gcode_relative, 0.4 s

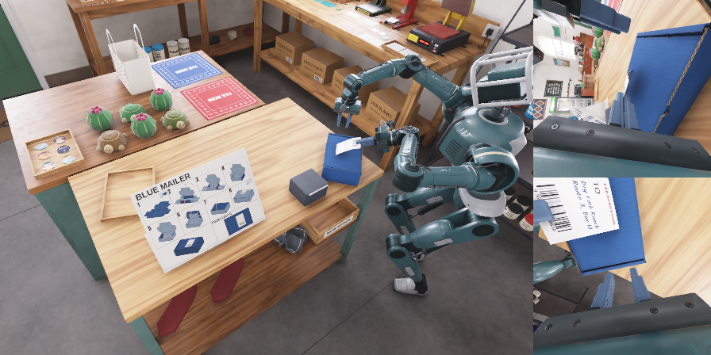R 565 -74 146, -1 1 -100, 100 1 -1, 29. L 487 37 142, 92 -1 -38, -38 -1 -92, 0. Base. Camera 670 1215 1054, 13 -68 -72, -97 -22 4

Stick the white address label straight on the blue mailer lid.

T1 G91 G1 X-5.5 Y64.3 Z-22.2
T2 G91 G1 X1.9 Y0.1 Z-38.9
